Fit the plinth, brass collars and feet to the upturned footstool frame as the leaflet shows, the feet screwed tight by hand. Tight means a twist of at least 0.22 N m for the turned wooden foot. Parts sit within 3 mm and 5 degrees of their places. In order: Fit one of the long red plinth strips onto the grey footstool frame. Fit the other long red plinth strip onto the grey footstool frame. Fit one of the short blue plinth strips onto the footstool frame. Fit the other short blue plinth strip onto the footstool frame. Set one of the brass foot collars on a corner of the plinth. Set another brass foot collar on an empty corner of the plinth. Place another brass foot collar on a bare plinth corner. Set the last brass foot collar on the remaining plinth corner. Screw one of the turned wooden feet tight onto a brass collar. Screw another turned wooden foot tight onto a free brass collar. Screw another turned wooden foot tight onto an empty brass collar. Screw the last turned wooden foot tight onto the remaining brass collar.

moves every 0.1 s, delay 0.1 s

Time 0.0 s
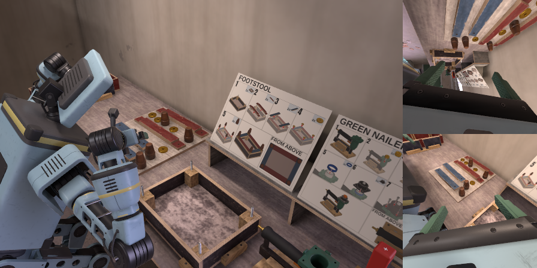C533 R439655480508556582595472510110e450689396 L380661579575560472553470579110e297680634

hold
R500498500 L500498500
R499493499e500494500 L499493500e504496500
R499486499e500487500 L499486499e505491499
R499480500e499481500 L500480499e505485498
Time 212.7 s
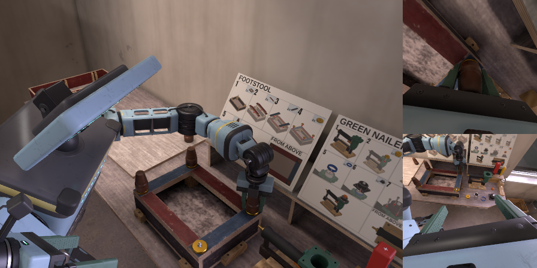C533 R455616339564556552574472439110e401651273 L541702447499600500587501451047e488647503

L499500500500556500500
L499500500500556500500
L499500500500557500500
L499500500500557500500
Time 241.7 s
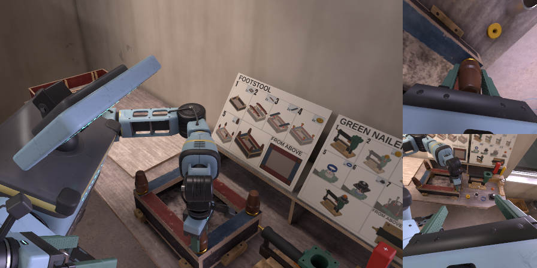C533 R454616339564556552574472439110e401651273 L496700411499600501443501418047e491639487

L500504500500555501500
L500504500500555501500
L500504500500555500500
L500504500500555501500
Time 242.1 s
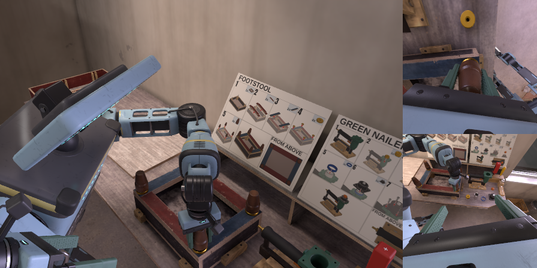C533 R454616339564556552574472439110e401651273 L496700411500600501401500484047e491640487

L500504500500554501500
L500504500500554501500
L500504500500555501500
L500504500500555501500e500500500
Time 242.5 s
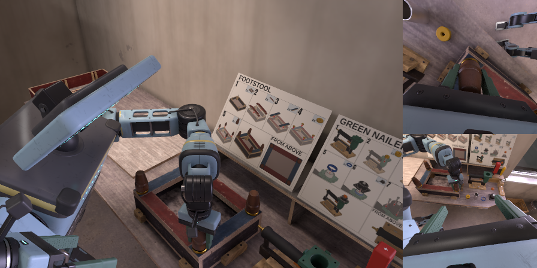C533 R454616339564556552574472439110e401651273 L496700411500600501420499560047e491641487

L500504500500554501500
L500504500500554501500
L500504500500555501500
L500504500500555501500
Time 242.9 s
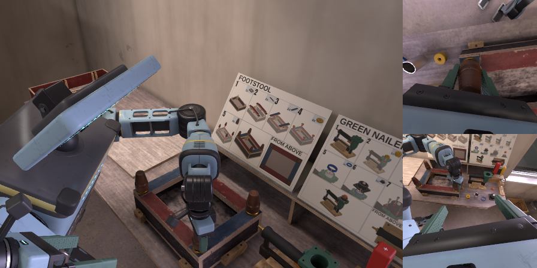C533 R454616339564556552574472439110e401651273 L496700411499600501487499599047e491641487

L500504500500555501500
L500504500500555501500
L500504500500555500500
L500504500500554500500
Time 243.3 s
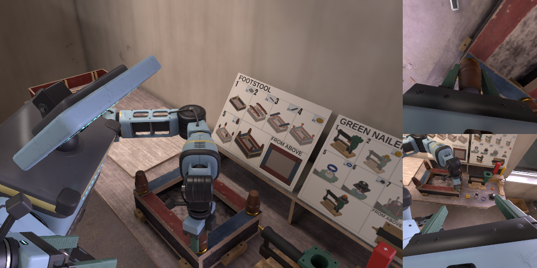C533 R454616339564556552574472439110e401651273 L496700411499600501563500578047e491641487

L500504500500554501500
L500504500500551500500e500499500
L500504501500533500500
hold
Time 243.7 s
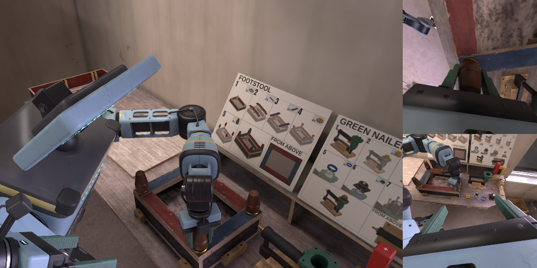C533 R454616339564556552574472439110e401651273 L496700411499600501598501522047e491641487

hold
hold
L500504501500499500510
L500504501500494500509
L500504501500475500500
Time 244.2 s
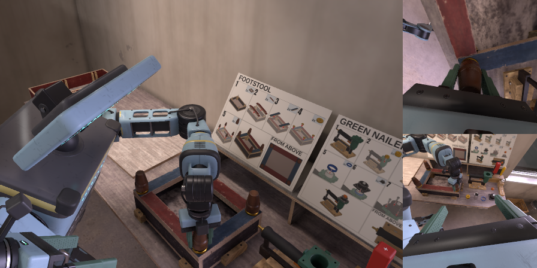C533 R454616339564556552574472439110e401651273 L496701411499600501598501522055e491641487

L500501500500455500500
L499500500500446500500
L500500500500444500500e500498499
L500500500500444500500
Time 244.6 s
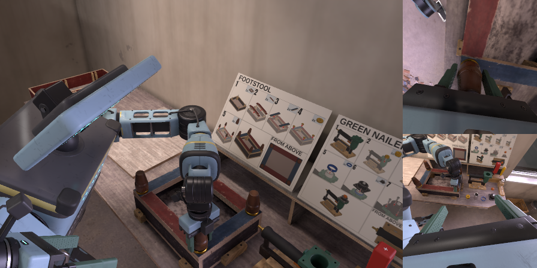C533 R454616339564556552574472439110e401651273 L496701411499600501564500577056e491642488

L500500500500444500500
L500500500500444501500
L500500500500444501500e500498501
L500500500500444500500
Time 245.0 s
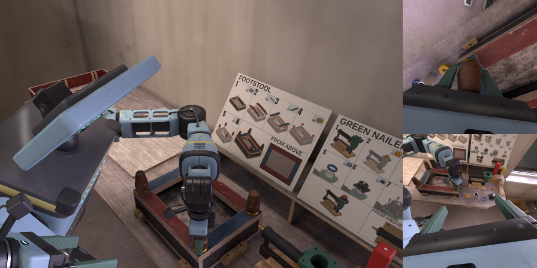C533 R454616339564556552574472439110e401651273 L496701411499600501486499599056e491641487

L500500500500444500500
L500500499500444500500
L500500500500444500500
L500500500501444500500e500496499
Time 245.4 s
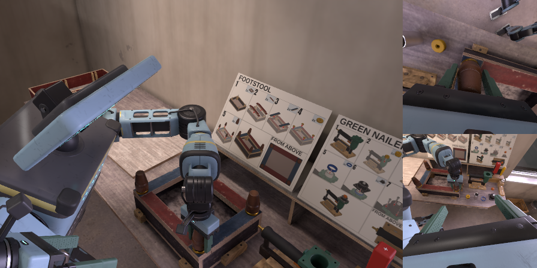C533 R454616339564556552574472439110e401651273 L496701411499600500417499556056e491642487

L500500500501444500500
L500500500500444500500
L500500500500444500500
L500500500500444500500
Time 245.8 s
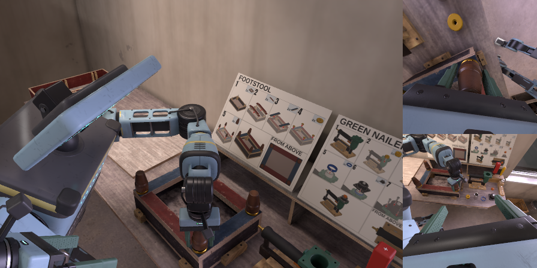C533 R454616339564556552574472439110e401651273 L496701411499600501403499477056e491641487

L500500500500444500500e500497500
L500500500500444500500
L500500500500444500500
L500500500501444500500
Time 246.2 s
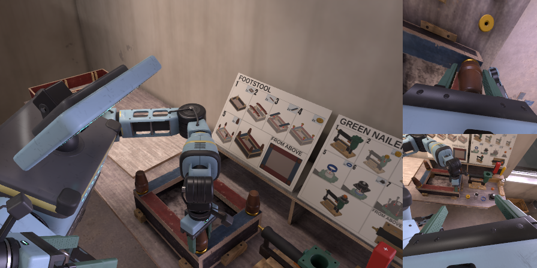C533 R454616339564556552574472439110e401651273 L496701411499600500452500412056e491640487

L500500500501444500500
L500500499500444500500e500496499
L500500500500444500500
L500500500500444500500
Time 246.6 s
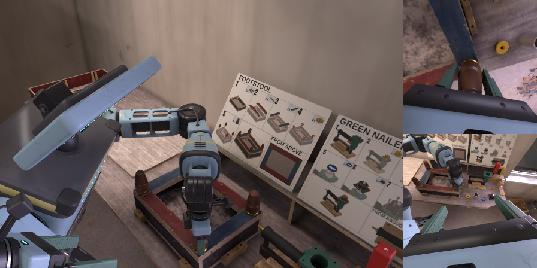C533 R455616339564556552574472439110e401651273 L496701411499600501533501405056e491639487

L500500500501448500500
L500500500501467500500
L500500500500488500500
hold
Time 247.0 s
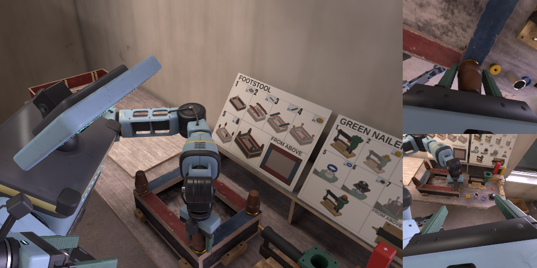C533 R455616339564556552574472439110e401651273 L496701411499600501581502441056e491639487

hold
L500500500500502500481
L500500500500507500500
L500500500500525500500
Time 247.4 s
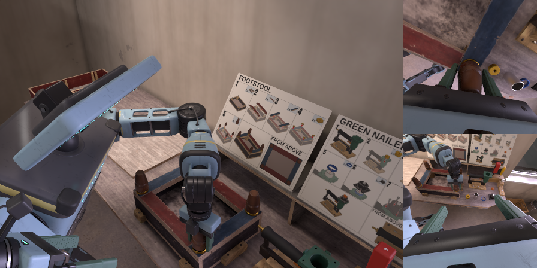C533 R455616339564556552574472439110e401651273 L496701411499600501579501439047e491640487

L500500500500545500500
L500500500500554500500
L500500500500556500500e500498500
L500500500500556500500
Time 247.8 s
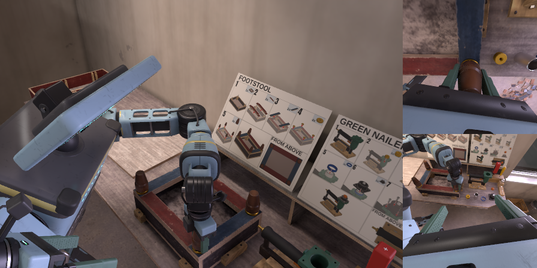C533 R455616339564556552574472439110e401651273 L496701411499600501527501404046e491640487

L500500500500556500500
L500500501500556500500
L500500501500556500500
L500500501500556500500
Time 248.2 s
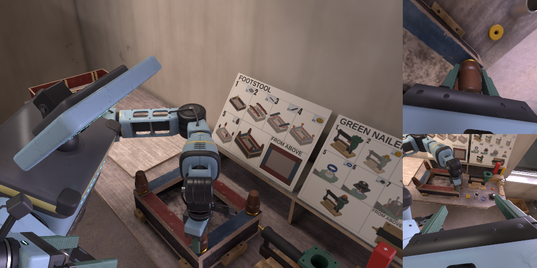C533 R455616339564556552574472439110e401651273 L496701411499600501447501416046e491640487

L500500501500556500500
L500500501500556500500
L500500501500556501500
L500500501500556501500e500498501
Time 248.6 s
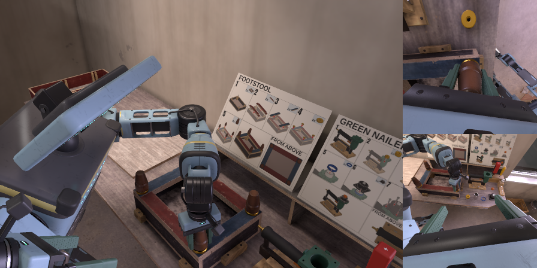C533 R455616339564556552574472439110e401651273 L496701411499600501401500483046e491641487

L500500501500556501500
L500500501500556501500
L500500501500556501500
L500500501500556501500
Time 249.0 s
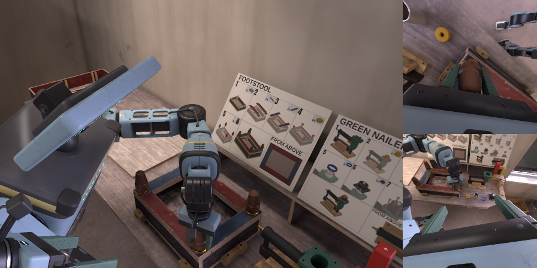C533 R454616339564556552574472439110e401651273 L496701411499600501421499561046e491641487

L500500501500556501500
L500500501500556500500
L500500501500556500500e500498500
L500500501500557500500
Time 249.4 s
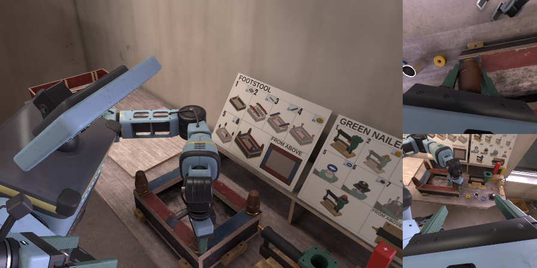C533 R455616339564556552574472439110e401651273 L496701411499600501492499600046e491641487

L500500500500556500500
L500500500500556500500
L500500500500556500500
L500500500500556500500
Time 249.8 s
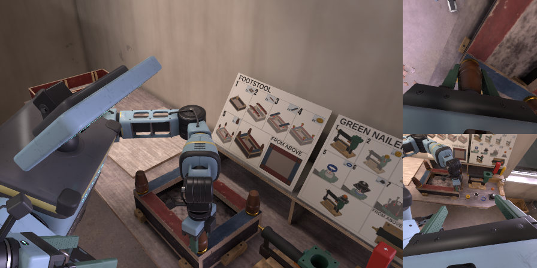C533 R455616339564556552574472439110e401651273 L496701411499600501569500572046e491642487

L500500500500552500500
L500500500500533500500
L500500500500512500500
hold
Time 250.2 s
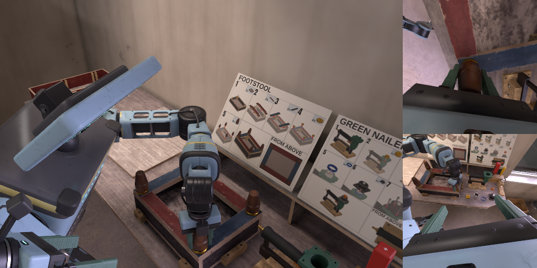C533 R455616339564556552574472439110e401651273 L496702411499600501598501521046e491642487

hold
L500500500500499500510
L500500500500494500500
L500500500500475500500e500497501
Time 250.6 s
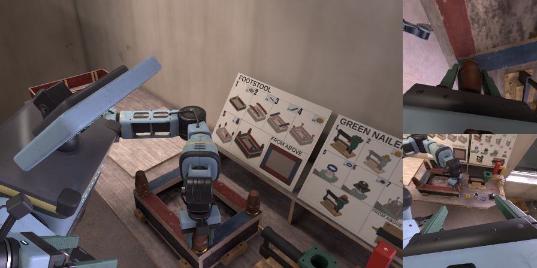C533 R455616339564556552574472439110e401651273 L496702411499600501597501524056e491642487

L500500500500455500500
L500500500500446500500
L500500500500444500500
L500500501500444500500e500498501
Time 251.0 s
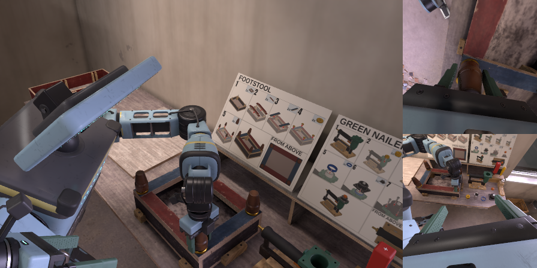C533 R454616339564556552574472439110e401651273 L496702411499600501556500583056e491642487

L500500500500444500500
L500500500500444500500
L500500500500444500500
L500500500500444500500e500498500
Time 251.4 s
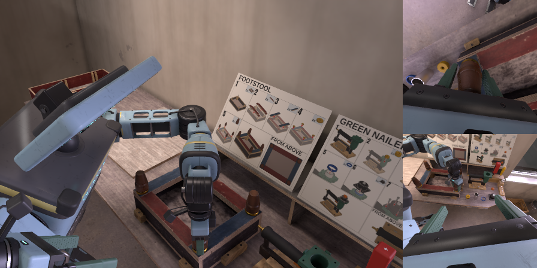C533 R454616339564556552574472439110e401650273 L496702411499600501476499597056e491642487

L500500500500444500500
L500500500500444500500
L500500500500444500500
L500500500500444500500e500498500
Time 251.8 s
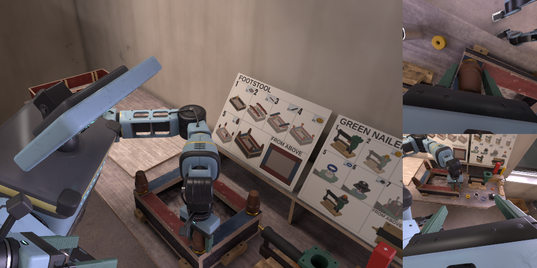C533 R454616339564556552574472439110e401651273 L496702411499600501412499548056e491641487

L500500500500444500500
L500500500500444500500
L500500500500444500500
L500500500500444500500e500497500
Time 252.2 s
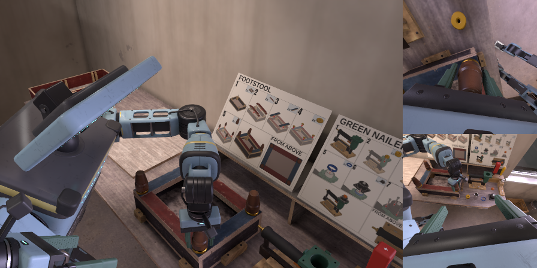C533 R455616339564556552574472439110e401651273 L496702411499600501406499467056e491641487

L500500500500444500500
L500500500500444500500
L500500500500444500500
L500500500501444500500
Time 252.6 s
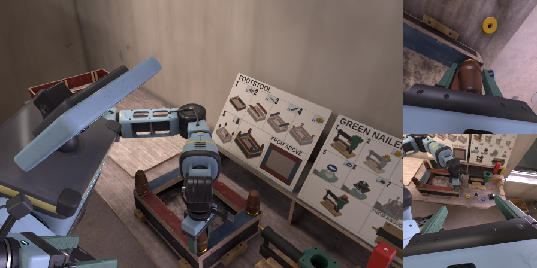C533 R454616339564556552574472439110e401651273 L496702411499600500461500408056e491641488

L500500500501444500500e500496499
L500500499500444500500
L500500500500444500500
L499500500500444500500
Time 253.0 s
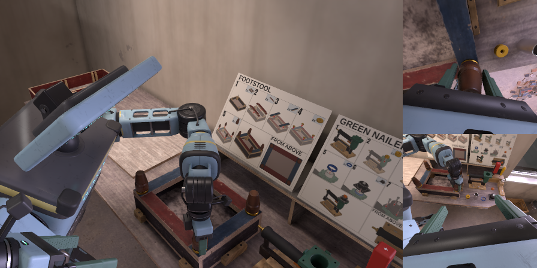C533 R454616339564556552574472439110e401651273 L496702411499600501542501409056e491640487

L500500500500448500500
L500500500500467500500
hold
L500500500500498500500
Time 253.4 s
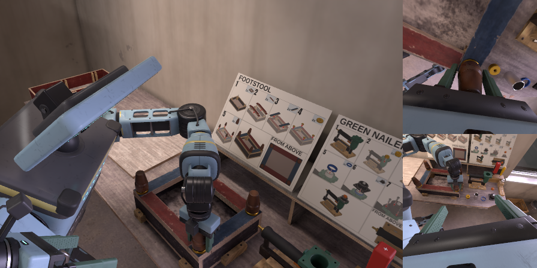C533 R455616339564556552574472439110e401651273 L496702411499600500581501441056e491640487

hold
hold
L500500500500502500481
L500500500500507500500
L500500500500525500500e500497499
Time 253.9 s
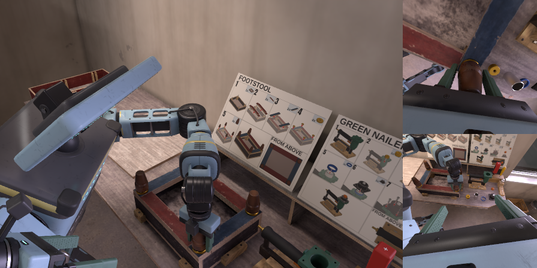C533 R455616339564556552574472439110e401651273 L496702411499600500579501439048e491640487

L500500500500545500500
L500500500500554500500
L500500501500556500500
L500500501500556500500
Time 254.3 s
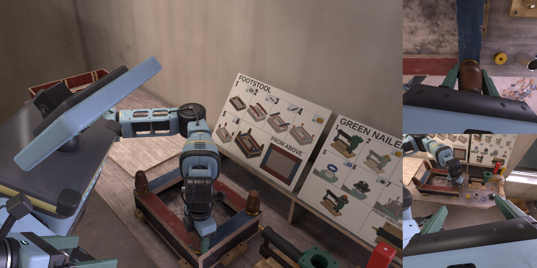C533 R455616339564556552574472439110e401651273 L496702411499600500527501404047e491640487

L500500501500556500500
L500500500500556500500
L500500500500556500500
L500500501500556500500e500498500
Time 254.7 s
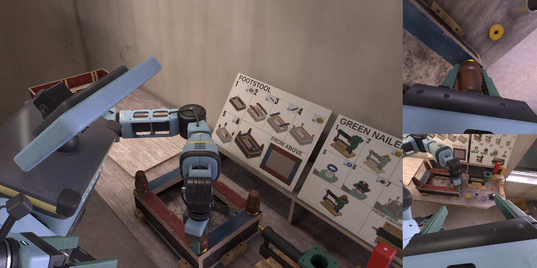C533 R454616339564556552574472439110e401651273 L496702411499600501446500416047e491641487

L500500501500556500500
L500500501500556500500
L500500501500556500500
L500500501499556500500
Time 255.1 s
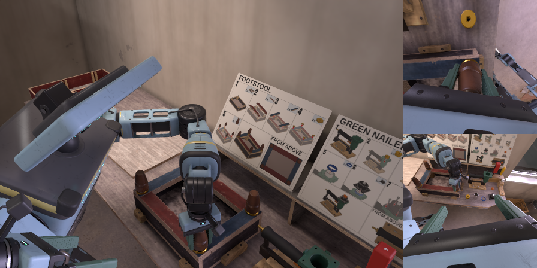C533 R455616339564556552574472439110e401651273 L496702411499600501401499483047e491641487

L500500501499556500500
L500500501500556500500
L500500501500556500500e500498499
L500500501500556500500
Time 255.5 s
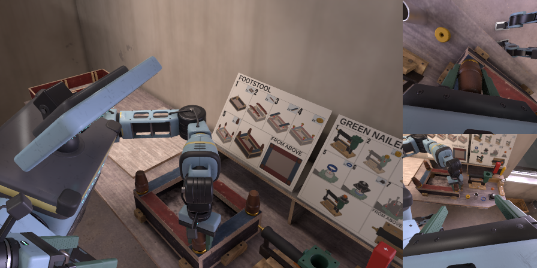C533 R455616339564556552574472439110e401650273 L496702411499600501421499561047e491641487

L500500501500556500500
L500500501500556500500
L500500501500557500500
L500500500500557500500
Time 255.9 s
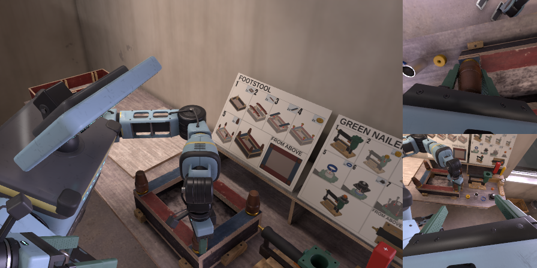C533 R455616339564556552574472439110e401651273 L496702411499600501492499600047e491642487

L500500500499556500500
L500500500499556500500e500498500
L500500500499556500500
L500500500499556500500
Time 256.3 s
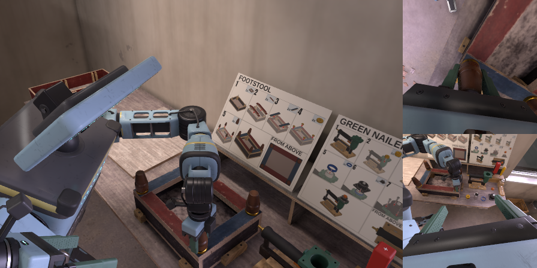C533 R454616339564556552574472439110e401651273 L496702411499600501569500572047e491641487

L500500500499552500500
L500500500499533501500
L500500500500512501500
hold
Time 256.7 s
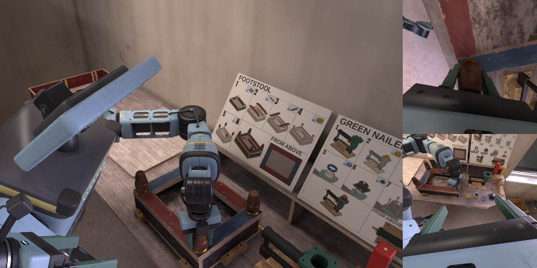C533 R454616339564556552574472439110e401651273 L496702411499600501598500521047e491642487

hold
L500500500500499501510
L500500500500494501509
L500500500500474501500
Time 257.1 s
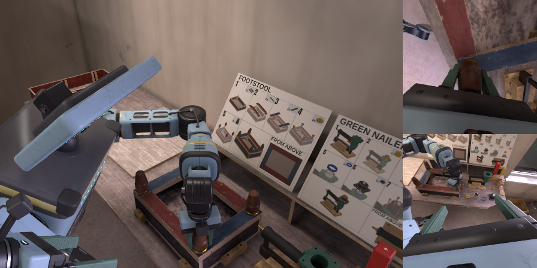C533 R454616339564556552574472439110e401651273 L496702411499600501598501522054e491642487

L499500500500455500500
L499500500500446500500e500497500
L500500500500444500500
L500500500500444500500
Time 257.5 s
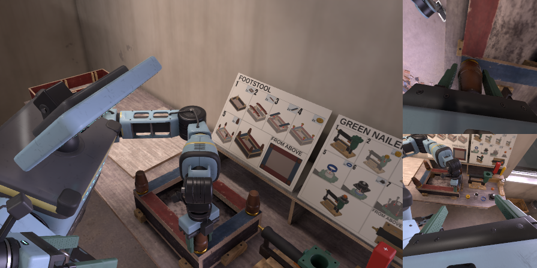C533 R454616339564556552574472439110e401651273 L496702411499600501564500577056e491641487

L500500500500444500500
L500500500500444500500
L500500500500444500500e500498500
L500500500500444500500
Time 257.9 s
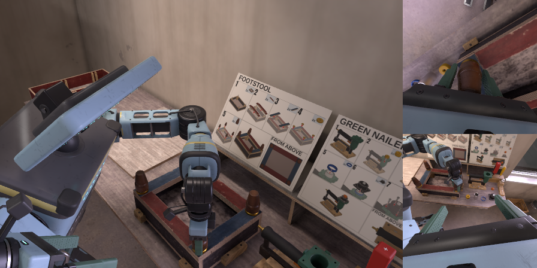C533 R455616339564556552574472439110e401651273 L496702411499600501487499599056e491642487

L500500500500444500500
L500500500500444500500
L500500500500444500500e500498500
L500500500500444500500
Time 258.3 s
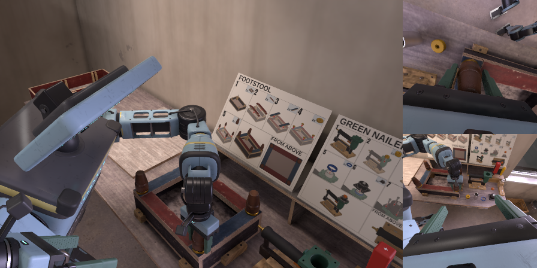C533 R455616339564556552574472439110e401650273 L496702411499600501418499557056e491641487

L500500500500444500500
L500500500500444500500
L500500500500444500500e500497500
L500500500500444500500
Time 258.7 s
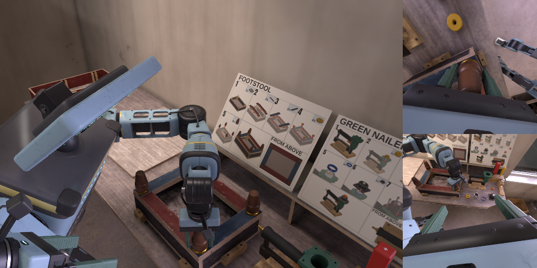C533 R455616339564556552574472439110e401651273 L496702411499600501403499477056e491641487

L500500500500444500500
L500500500500444500500
L500500500500444500500
L500500500500444500500e500497499
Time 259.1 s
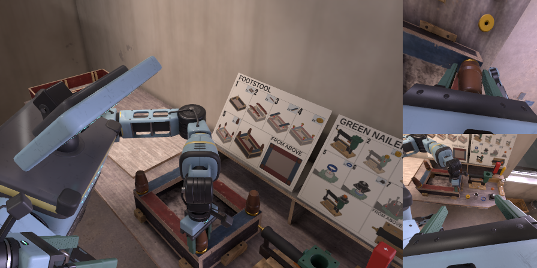C533 R455616339564556552574472439110e401651273 L496702411499600501452500412056e491641487

L500500500501444500500
L500499500501444500500
L500500500500448500500
L500500500500467500500
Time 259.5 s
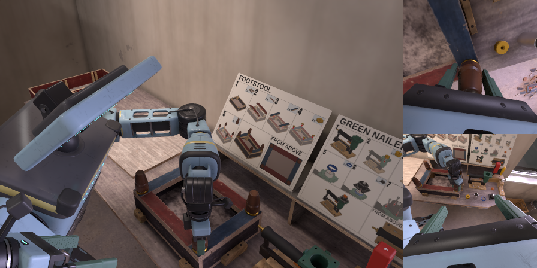C533 R454616339564556552574472439110e401651273 L496702411499600501532501405056e491640487

L500500500500488500500
L500500500500498500500
hold
L500500500500501500482
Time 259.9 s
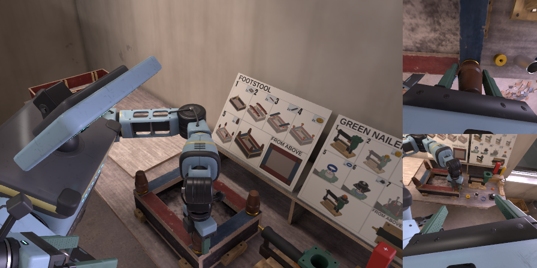C533 R455616339564556552574472439110e401651273 L496702411499600501550501413056e491641487

L500500500500502500500
L500500501500506500500
L500500501500525500500
L500500501500545500500
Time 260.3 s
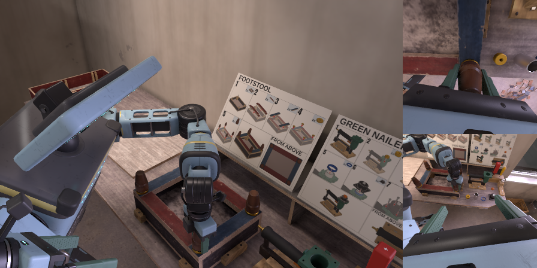C533 R455616339564556552574472439110e401651273 L496702411499600501543501409047e491641487

L500500501500554500500e500498500
L500500500500556500500
L500500500500557500500
L500500500500557500500
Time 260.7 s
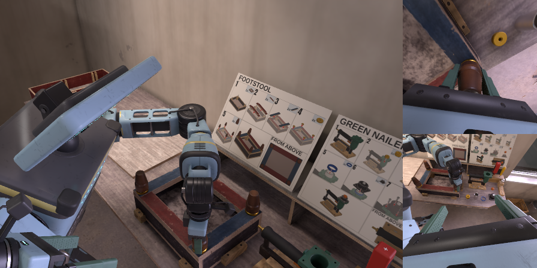C533 R455616339564556552574472439110e401651273 L496702411499600501465500406047e491641487

L500500501500556500500
L500500501500556500500
L500500500500556500500
L500500500500556500500
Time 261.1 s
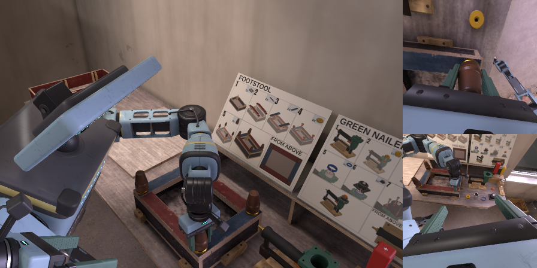C533 R455616339564556552574472439110e401651273 L496702411499600501407500463047e491641487

L500500500500556500500e500498501
L500500500500556500500
L500500500500556500500
L500500500499556500500
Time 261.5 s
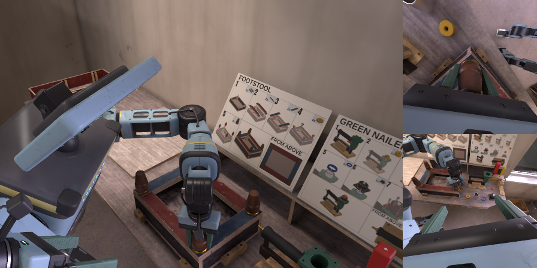C533 R454616339564556552574472439110e401651273 L496702411499600501410499544047e491641487

L500500500499556500500
L500500500500556500500
L500500500500556500500
L500500500500556500500e500498500
